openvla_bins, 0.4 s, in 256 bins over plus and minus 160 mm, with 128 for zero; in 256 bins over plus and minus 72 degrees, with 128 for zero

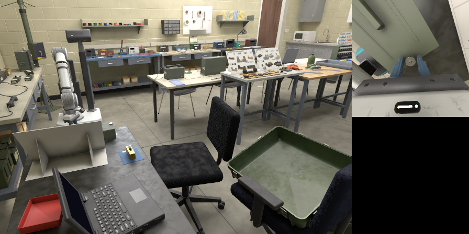R -688 84 1504, 1 92 40, -12 40 -91, 32. Base. Camera 1448, -1 -92 -39

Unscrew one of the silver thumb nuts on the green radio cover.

128 128 128 129 171 147 75 128 128 128
